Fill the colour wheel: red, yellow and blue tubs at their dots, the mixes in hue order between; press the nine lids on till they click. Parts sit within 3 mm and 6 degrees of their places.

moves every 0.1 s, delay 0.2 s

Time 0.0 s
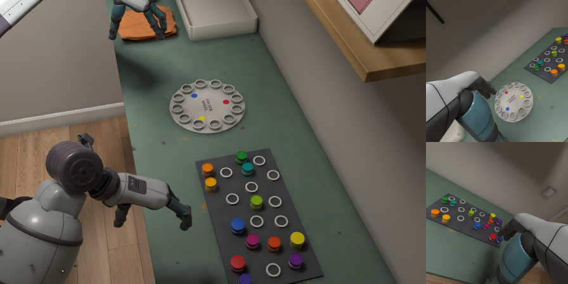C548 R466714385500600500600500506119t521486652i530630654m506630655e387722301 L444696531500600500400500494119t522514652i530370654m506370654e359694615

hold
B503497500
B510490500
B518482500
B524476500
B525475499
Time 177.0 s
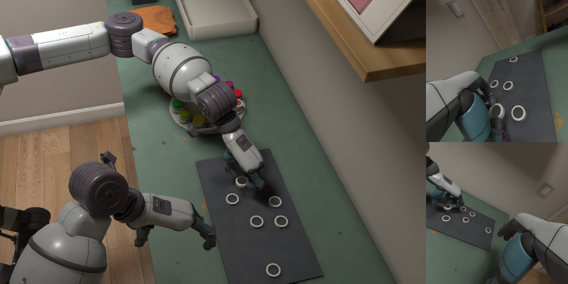C548 R479714373500600500600500506119t521486652i530630654m506630655e399722289 L520756443502600499424502565016t524467633i526417635m509445579e432709550

L477500537500486501500
L477501537500486501500
L477501538500486501500
L477500538501486501500e475496528
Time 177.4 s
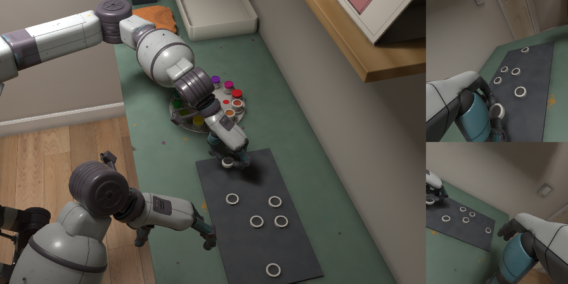C548 R479714373500600500600500506119t521486652i530630654m506630655e399721289 L510755459502600498412503548016t524467633i526417635m509445579e422707565

L477500538501486501500e475495526
L477500537501486501500e474496526
L477501538500486501500e473497525
L478500538500486501500
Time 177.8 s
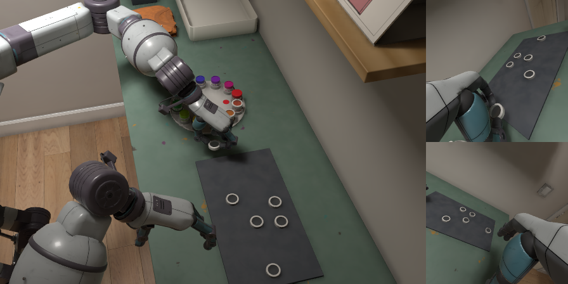C548 R479714373500600500600500506119t521486652i530630654m506630655e399721289 L500755476502600499404503528016t524467633i526417635m509445579e410707578

L477500538501486501500
L477500537501486501500
L477500537501486501500
L478501538501486500500e470496520
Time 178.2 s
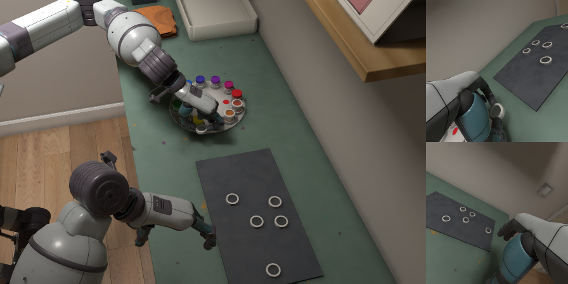C548 R479714373500600500600500506119t521486652i530630654m506630655e399722289 L490755492502600499400502507016t524467633i526417635m509445579e398706589

L478503537500486500500e471495517
L480504534500487501500
L482506529501489501500
L489509518501493501500
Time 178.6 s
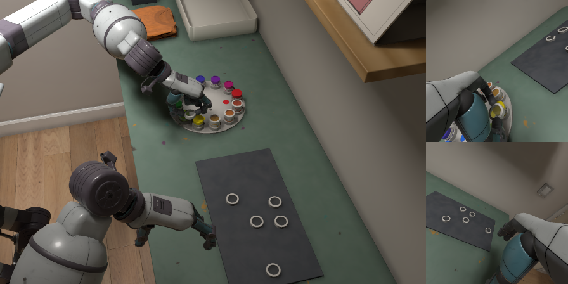C548 R479714373500600500600500506119t521486652i530630654m506630655e400722289 L480755508503600499401503486016t524467633i526417635m509445579e384705597

L496510507
L500507501501499501500
hold
L500501500
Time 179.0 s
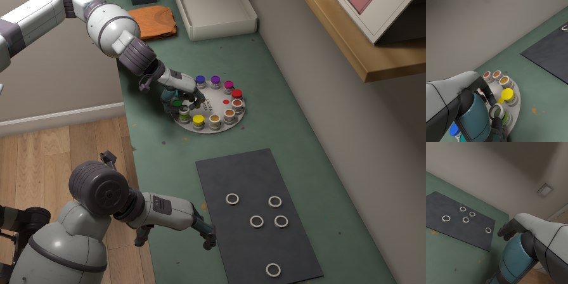C548 R479714373500600500600500506119t521486652i530630654m506630655e399722289 L476759515502600500403502477016t524467633i526417635m509445579e378706601

hold
L500500500
hold
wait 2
L500502500499500503500
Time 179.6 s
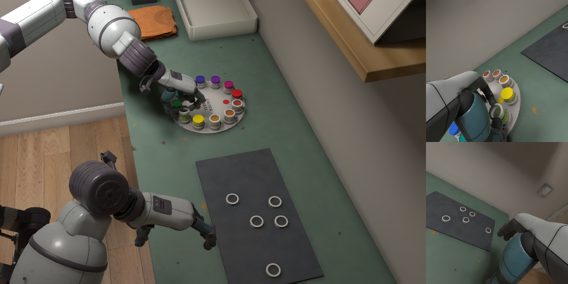C548 R479715373500600500600500506119t521486652i530630654m506630655e400722289 L476759515502600501403502477016t524467633i526417635m509445579e378706601

L500504500499500505500
L501505500
L501505499
L500503500
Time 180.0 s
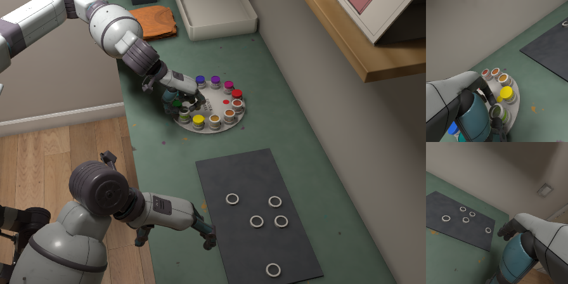C548 R479714373500600500600500506119t521486652i530630654m506630655e400722289 L476760515498600500403498477016t524467633i526417635m509445579e379706600

hold
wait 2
L500501500
L500502500t501492498i501509497m500499500
L500502500t500497499i500503499m500499500
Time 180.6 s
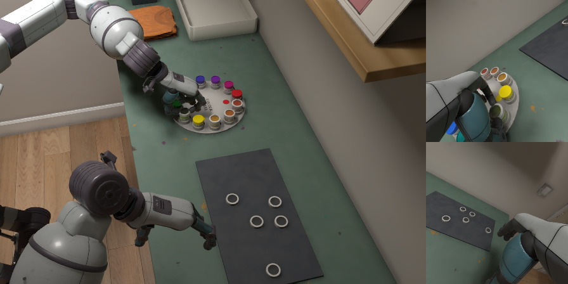C548 R479714373500600500600500506119t521486652i530630654m506630655e400722289 L476761515497600500403497477016t524467633i526417635m509445579e379707600

Lt500501500i500499500m500501500
Lm500501500
Lt500501500
Lt500501500i500500499
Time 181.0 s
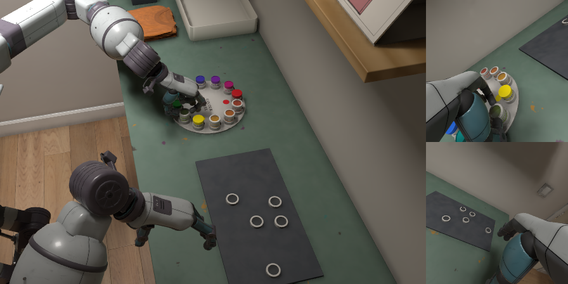C548 R479714373500600500600500506119t521486652i530630654m506630655e400722289 L476762515497600500403497477017t524468633i526415635m509444579e379707600

Lt500504500i500498499
Lt500507502i499494500m500500504
Lt500506500m500500507
Lt500502500m500502509
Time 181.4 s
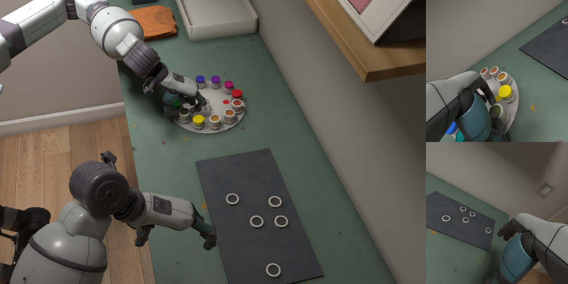C548 R479715373500600500600500506119t521486652i530630654m506630655e400722289 L476762515497600500403497477020t524470633i526414634m509445579e379707600

L500498500m500501509
L501490498500501500500i500501500m500500507
L503482494500502500500i500501500e505491498
L509481480500504500500
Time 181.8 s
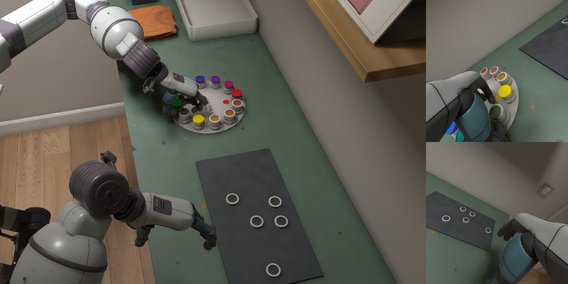C548 R479715373500600500600500506119t521486652i530630654m506630655e400722289 L476761515497600500403497477026t524475634i525409635m509447588e379707600

L516485466500506500500
L521492456500508500500m500500501
L524495451500509499500e540500475
L524498450500509499500e541499471
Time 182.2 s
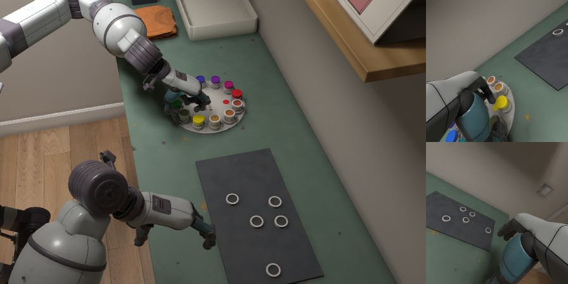C548 R479714373500600500600500506119t521486652i530630654m506630655e399721289 L480754507497600500402497482026t524475634i525410635m509446592e387705596

L523499450500508498500e538501471
L523500450499508498500e536502469
L523501450499509499500e534503468
L524500450500509499500e533502466
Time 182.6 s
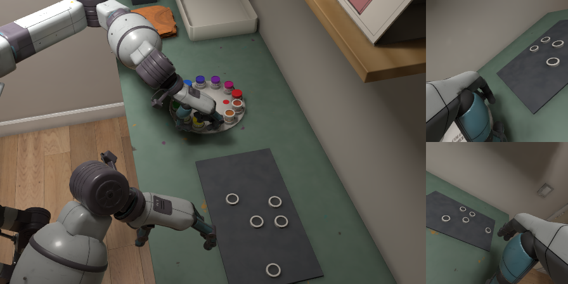C548 R479714373500600500600500506119t521486652i530630654m506630655e400721289 L490753485498600500400498495026t524474634i525410635m509446593e405705584

L523500450500509498500e531503465
L523500450499509498500e529502464
L523501451499509498500e527502463
L524504451500509498500e525503463
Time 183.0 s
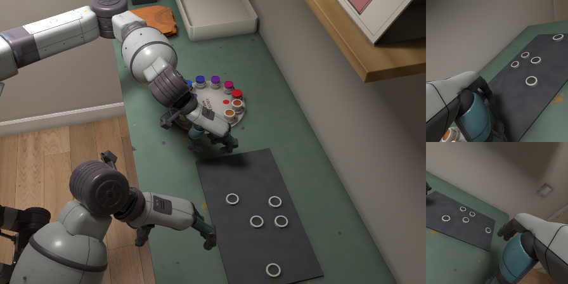C548 R480714373500600500600500506119t521486652i530630654m506630655e400721289 L501753463499600500400499509026t524474634i525410635m509446593e419706568

L523509453499508498500e523506462
L519516462499507499500
L513520473499506499500
L507520486499504498500
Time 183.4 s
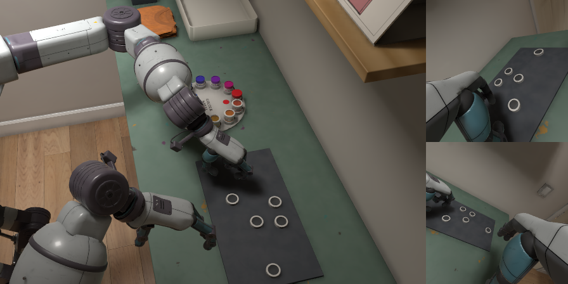C548 R479715373500600500600500506119t521486652i530630654m506630655e399721289 L511755442501600500402501522026t524474634i525410635m509446593e431707551

L503516496499502498500
L500510500500501499500
hold
hold
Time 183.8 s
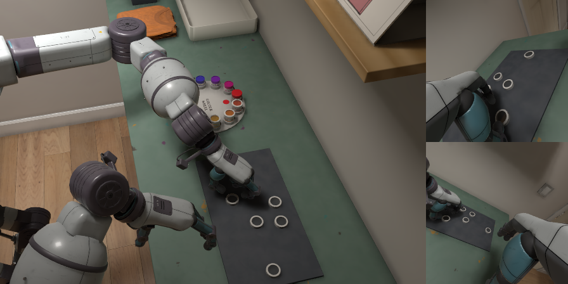C548 R480715373500600500600500506119t521486652i530630654m506630655e399721289 L514763434502600499404502528026t524474634i525410635m509446593e434711545

hold
hold
L500505501
L500510501
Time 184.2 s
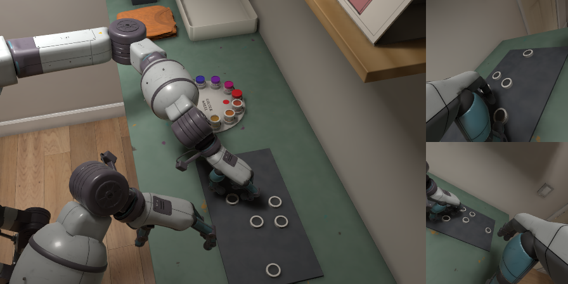C548 R479715373500600500600500506119t521486652i530630654m506630655e399721289 L514764434502600500404502528026t524474634i525410635m509446593e434712545

L500513501e499504501
L500512500e500502500
L500511500
L500511500
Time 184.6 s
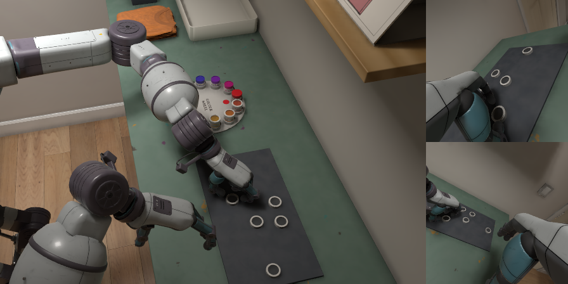C548 R479715373500600500600500506119t521486652i530630654m506630655e399721289 L514767435502600500404502528026t524474634i525410635m509446593e433714545

L500508500
Lt500498500i500501500
Lt500495500i500504500
hold
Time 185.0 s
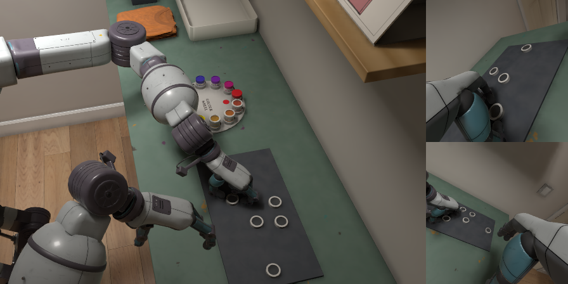C548 R479714373500600500600500506119t521486652i530630654m506630655e399721289 L514770435502600499404502528026t524474633i525409635m509446593e433715545

hold
Li500504501
Li500504501
Lt501501501
Li501505500
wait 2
Li500504500
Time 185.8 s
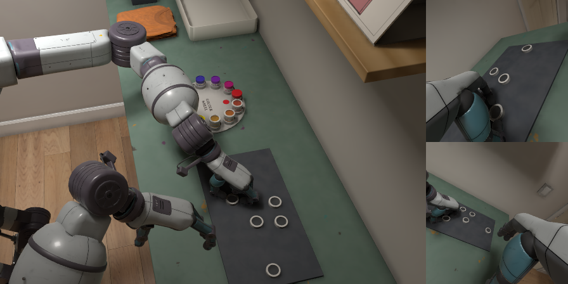C548 R479714373500600500600500506119t521486652i530630654m506630655e399721289 L515770434502600499404503528022t524472633i525414635m509446593e433715545

Li500504501
Li500504501
Li500504501
Li500505500
Lt500501500
Lt500499500i500501500
Lt501495499i501504498m500500498
Lt501490498i501508497m500501496
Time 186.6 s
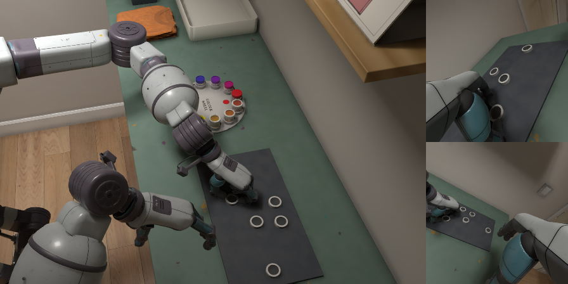C548 R479714373500600500600500506119t521486652i530630654m506630655e399721289 L515770434502600499404503528020t524472633i526418635m509446593e433715545

Lt501488497i502512496
Lm500500496
Lt501489497i502513496m500500496
Lm500500496
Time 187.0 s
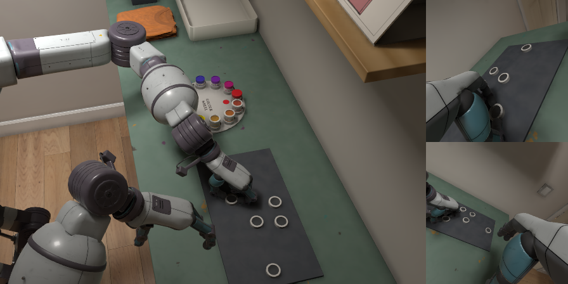C548 R479714373500600500600500506119t521486652i530630654m506630655e399721289 L514770435502600499404502528016t524469632i526418634m509447590e433715545

Lt501490497i502512496m500500496
hold
Lm500500496
hold
